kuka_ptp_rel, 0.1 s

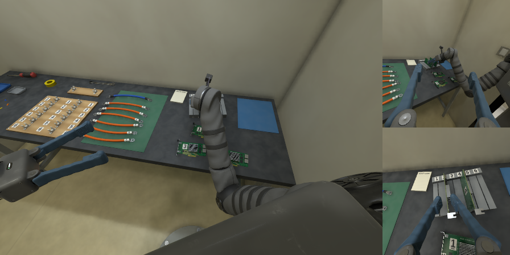R joints 19 -6 -2 117 127 110 -22, 615 -252 75, 70 -20 -69, -32 -95 -5, 23. L joints -3 34 14 142 -98 74 -45, 372 129 268, 33 -94 -7, -93 -33 17, 124. Camera 93 -25 572, 61 -21 -77, -33 -94 0

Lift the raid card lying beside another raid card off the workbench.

R: PTP_REL {A1 0.90, A2 0.22, A3 -0.16, A4 0.83, A5 -1.15, A6 2.49, A7 -1.46}
R: GRIP(52.0)
